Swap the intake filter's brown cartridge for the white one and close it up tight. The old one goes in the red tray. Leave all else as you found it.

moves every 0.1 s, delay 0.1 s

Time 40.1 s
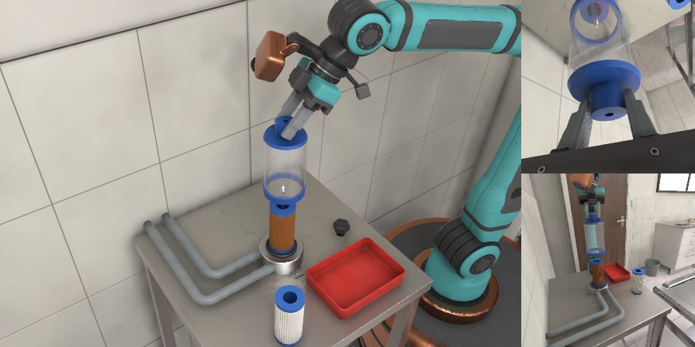C540 R504631445446583486525500403037

R511473532500503500500
R513496539500503500500
R514524542500504500500
R515545543500504501500
R514561539500505500500
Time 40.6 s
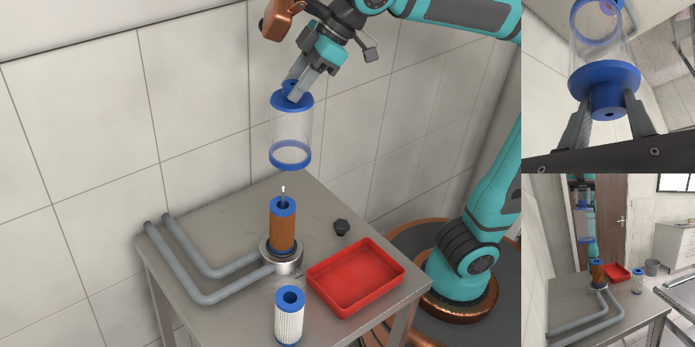C540 R508622458445583488520499402037

R513569534500505500500
R511573529500505500500
R510575526500505500500
R509575522500504499500
R508574518501504499500
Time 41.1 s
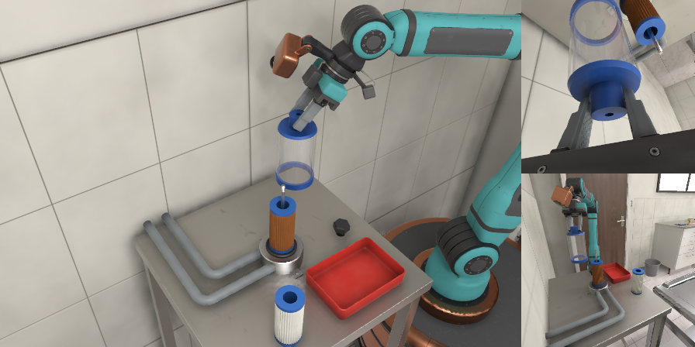C540 R512650472444582492513499401037

R506566513501503499500
R505555510
R504539506500502500500
R503526503
R502513501
